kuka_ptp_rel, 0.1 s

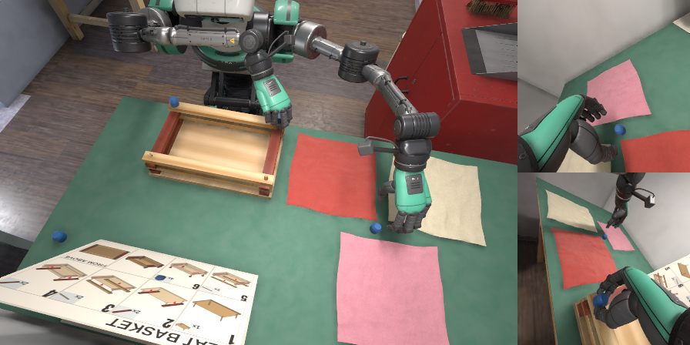R joints 145 2 -89 89 89 -68 56, 501 207 900, 0 4 -100, 79 61 3, 20, tips 15 28 124, 24 64 126, 6 63 125, -10 41 64, -22 40 58. L joints 134 48 -89 43 82 -72 10, 752 487 896, 0 0 -100, -97 -26 0, 60, tips 15 -9 124, 21 -84 126, 4 -84 125, -13 -85 122, -28 -87 109. Torso joints 42. Base. Camera 1012 198 1511, -48 -4 -88, -10 99 1

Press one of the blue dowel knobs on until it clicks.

R: PTP_REL {A1 0.18, A2 0.06, A3 0.27, A4 -0.04, A5 0.19, A6 -0.27, A7 -0.10}
R: GRIP(17.3)
L: PTP_REL {A1 0.05, A2 0.12, A3 -0.01, A4 0.23, A5 -0.04, A6 -0.04, A7 0.11}
